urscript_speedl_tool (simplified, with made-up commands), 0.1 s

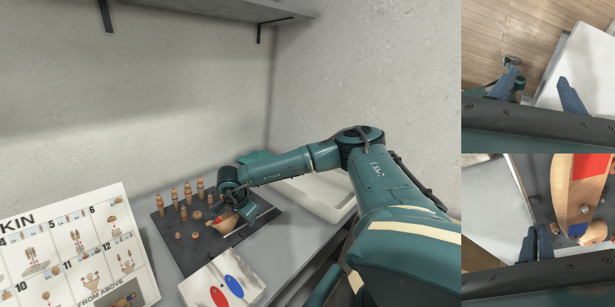R 60 467 456, 31 92 24, -63 1 78, 5. L -490 354 -304, -1 100 1, -72 -1 69, 66. Base. Head -40 26. Camera 524, 0 44 90, 100 0 0

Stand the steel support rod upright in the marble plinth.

right: speedl(in_tool([0.011, -0.016, -0.097, -0.07, 0.52, -0.23]), a=5)
right: rq_move(255)
left: speedl(in_tool([0.000, 0.000, 0.000, 0.00, 0.00, 0.00]), a=5)
left: rq_move(103)
set_base([0.000, 0.000, 0.00])
set_head([0.00, 0.00])
